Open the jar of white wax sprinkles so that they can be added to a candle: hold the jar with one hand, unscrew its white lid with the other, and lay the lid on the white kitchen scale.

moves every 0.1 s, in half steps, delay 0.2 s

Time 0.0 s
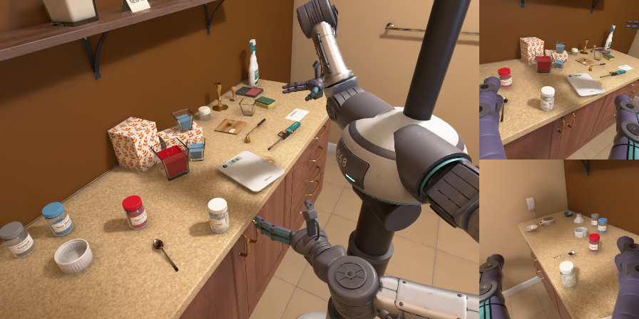C535 R536587458416507446447505584083t500450596i508549597m492549597e547537464 L514593345460512591591499541083t500550596i508451597m492451597e581575285

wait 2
R496506501501498498500
R490516501506494492500e497498497
R482524503510492485500e498496492
R473532507513492480500e495496489
R465542510516492477500e492496488
R456546512522492473500e489496484
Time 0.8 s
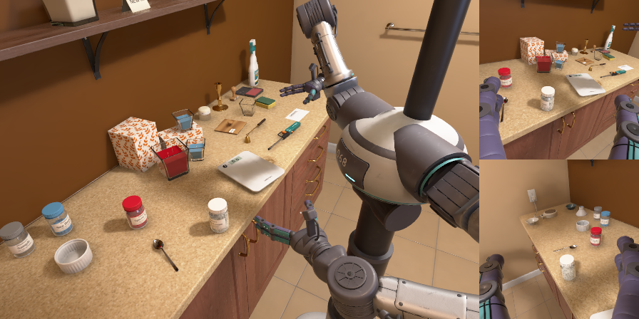C535 R532592459420519443443505582083t500450596i508549597m492549597e546537463 L514593345459512591591499541083t500550596i508451597m492451597e581575285

R445548517526494472500e486494481
R433548519527500472500e486494479
R420542520529506471500e487494475
R410534519530512473500e486492471
R401526511529518477500e485494467
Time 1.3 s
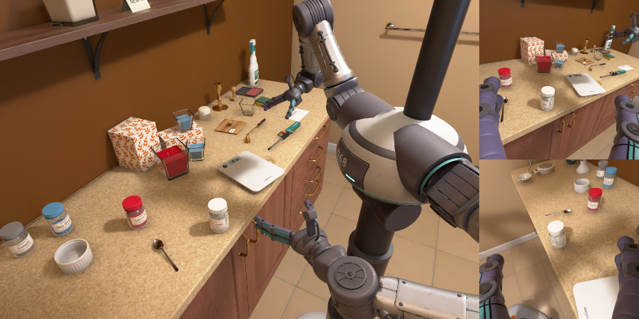C535 R517605463430549447441502580083t500450596i508549597m492549597e542535457 L514593345459512591591498541083t500550596i508451597m492451597e581575285

R395514502528524482500e486494464
R391504489523530485500e488494464
R395494473518534489500e487494462
R403486458512536492500e489494460
R416482444509538493500e491494461
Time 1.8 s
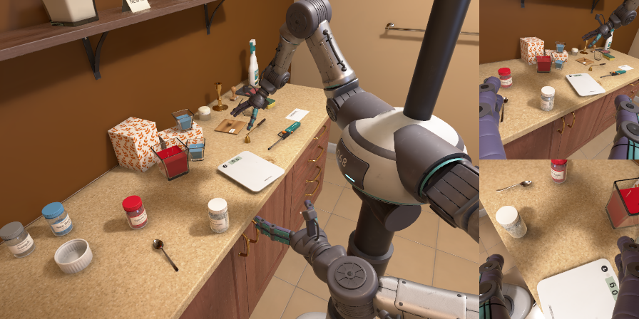C535 R489610464434571477459491591083t500450596i508549597m492549597e538534448 L514593345459512591591498541083t500550596i508451597m492451597e581575285

R433480429502538493500e494496462
R451480420498538494500e494496462
R467484418496536493500e496498464
R483488416493532489500e497500466
R498490418493528489500e498500471
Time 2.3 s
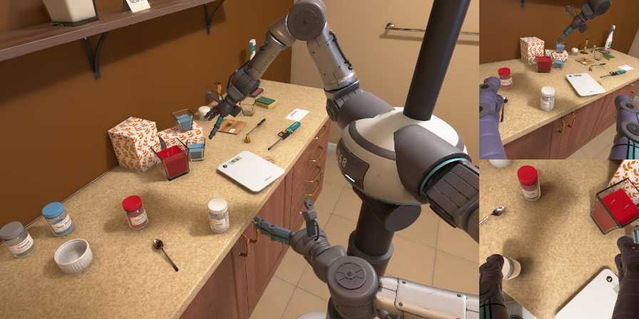C535 R470605446435576503492490599083t500450596i508549597m492549597e536533438 L514593345459512591591499541083t500550596i508451597m492451597e581575285

R508494425493524489500e499498475
R513496436493522489500e499500480
R516498446495516489500e500500484
R515498458497512490500e501500487
R512498474498508494500e500500494
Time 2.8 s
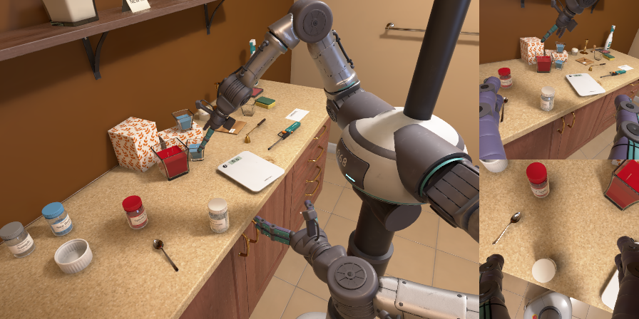C535 R471603424447584513517496598083t500450596i508549597m492549597e536533431 L514593345459512591591498541083t500550596i508451597m492451597e581575285

R507498488
hold
R501500502
hold
hold
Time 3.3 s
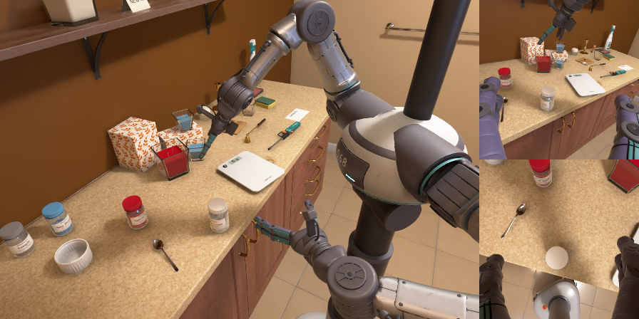C535 R473603421449585514520496598083t500450596i508549597m492549597e536533430 L514593345459512591591498541083t500550596i508451597m492451597e581575285

R500502500 L500502500
R500510500e500510500 L500510500e500510500
R500522500e501524502 L500520500e500524500
R500532500e501536502 L500532500e502534499
R500542500e499540498 L501542502e500540500
R501550502e496542493 L501550502e498544501
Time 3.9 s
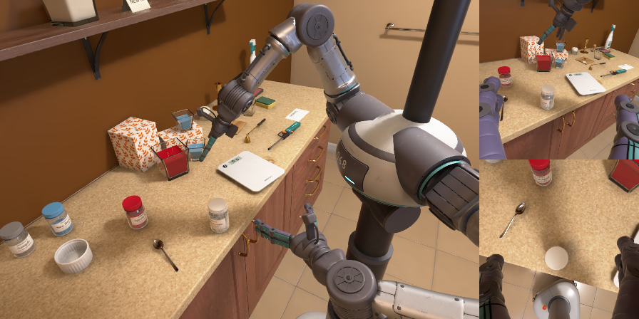C535 R472607421449585514520496598083t500450596i508549597m492549597e536537430 L514597345459512591591498541083t500550596i508451597m492451597e581579285

R501546502e498540494 L500546500e500542500
R500540500e499540498 L500540500e500540500
R502538499e500540500 L502538499e500540500
R502540499e500540500 L502540499e500540500
R500540500e500540500 L500540500e500540500
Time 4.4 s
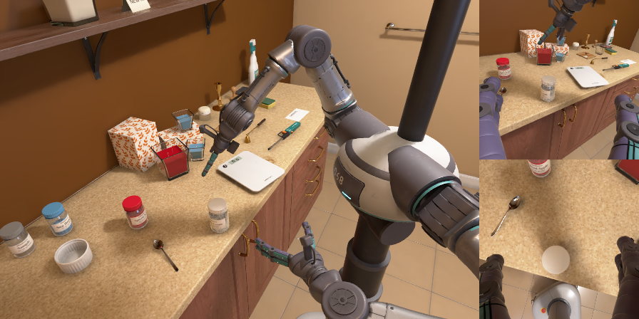C535 R472619421449585514520496598083t500450596i508549597m492549597e535549429 L514609345459512591591498541083t500550596i508451597m492451597e581591285

R500538500e501540502 L500538500e500540500
R500538500e501540502 L500538500e500540500
R500538500e500540500 L501538502e500540500
R500538500e500540500 L501538502e500538500
R500538500e500540500 L500540500e500538500
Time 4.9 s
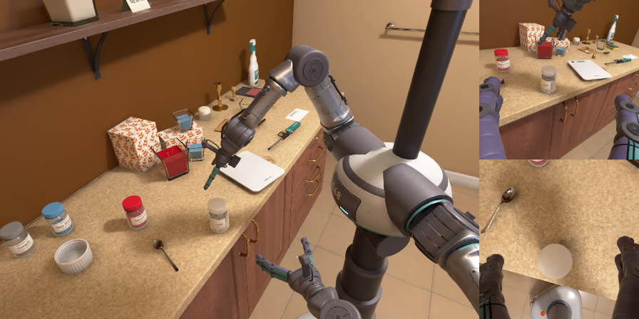C535 R473632421449585514520496598083t500450596i508549597m492549597e535560429 L514621345459512591591498541083t500550596i508451597m492451597e581602285

R501538502e500540500 L500538500e500540500
R501540502e500540500 L500540500e500540500
R500540500e500540500 L500540500e500540500
R500534500e503538503 L500534500e502538499
R502522499e505532509 L500522500e504532501
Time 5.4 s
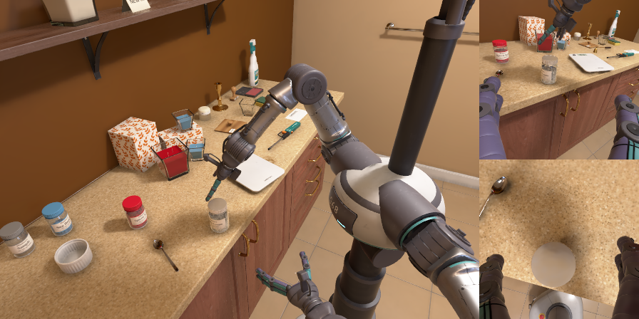C535 R472643421449585514520496598083t500450596i508549597m492549597e535571429 L514633345460512591591499541083t500550596i508451597m492451597e581613285

R502510499e504518507 L502510501
hold
L500500500
hold
hold
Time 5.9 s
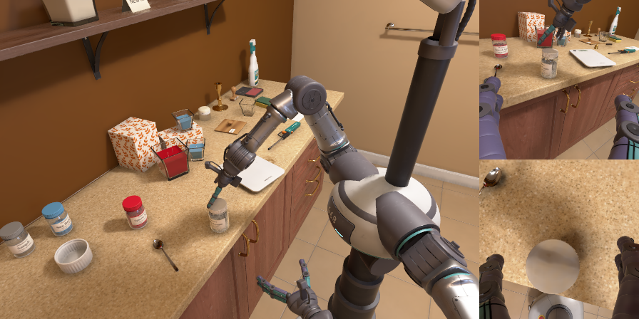C535 R473646421449585514520496598083t500450596i508549597m492549597e536575430 L514635345459512591591499541083t500550596i508451597m492451597e581618285

R500500500496502495500t500501500i500499500m500499500 L493508521493498498500t500499500i500501500m500501500
R502500499493504489500t500504500i500496500m500496500 L483514542484496496500t500496500i500503500m500503500
R502500499492506486500t500505500i500495500m500495500 L472520564479494493500t500489504i500509503m500509503
R501498498491508484500t500505500i500496500m500496500 L467526576479490491500t500499500i500501500m500501500
R501498498490510480500t500504500i500496500m500496500 L465532584479486493500t500497501i500503501m500503501
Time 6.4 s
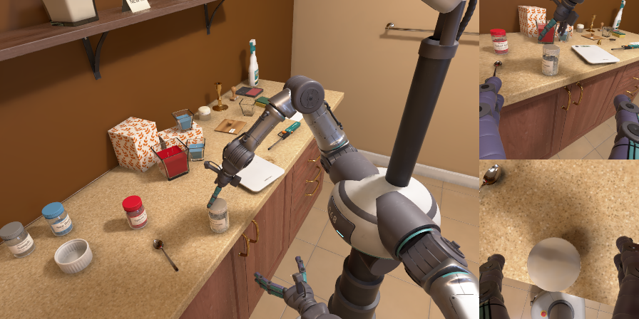C535 R473646421454588512522498597083t500453596i508546597m492546597e534576434 L511638351458519589590500543083t500547596i508453597m492453597e574613287

R501498498489510476500t500504500i500496500m500496500 L463534591482484497500t500485501i500511502m500511502
R501498498489512474500t500504501i500497501m500497501 L462536596489484499500t500501499i500499499m500499499
R503498497489512474500t500518501i500486501m500486501 L463538593494482502500t500494501i500505501m500505501
R503500495491512474500t500500499i500499500m500499500 L465538593502478506500t500509498i500494498m500494498
R503500497491512475500t500506500i500494500m500494500 L465536593510476508500t500506498
